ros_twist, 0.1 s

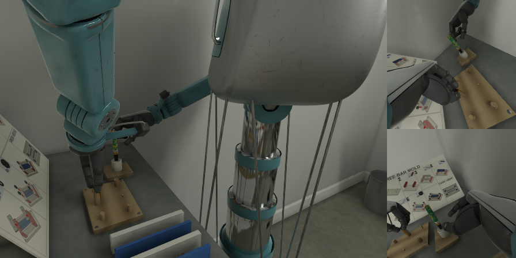R 396 -9 881, 5 89 -46, 100 -6 0, 9, tips 15 30 124, 15 64 125, 7 43 74. L 378 196 867, 0 -1 -100, -65 76 0, 10, tips 15 -32 124, 24 -57 125, 7 -57 125. Base. Camera 136 626 1157, 7 -94 -33, -100 -9 3

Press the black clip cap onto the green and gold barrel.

right_twist: {linear: {x: 0.000, y: 0.000, z: 0.000}, angular: {x: 0.00, y: 0.00, z: 0.00}}
right_gripper: {position: 0.009}
right_thumb: {thumb_x: 0.000, thumb_y: 0.000, thumb_z: 0.000}
right_index: {index_x: 0.000, index_y: 0.000, index_z: 0.000}
right_middle: {middle_x: 0.000, middle_y: 0.000, middle_z: 0.000}
left_twist: {linear: {x: 0.000, y: 0.000, z: 0.000}, angular: {x: 0.00, y: 0.00, z: 0.00}}
left_gripper: {position: 0.002}
left_thumb: {thumb_x: 0.000, thumb_y: -0.014, thumb_z: 0.000}
left_index: {index_x: 0.000, index_y: 0.019, index_z: 0.002}
left_middle: {middle_x: 0.000, middle_y: 0.017, middle_z: 0.000}
cmd_vel: {linear: {x: 0.000, y: 0.000}, angular: {z: 0.00}}
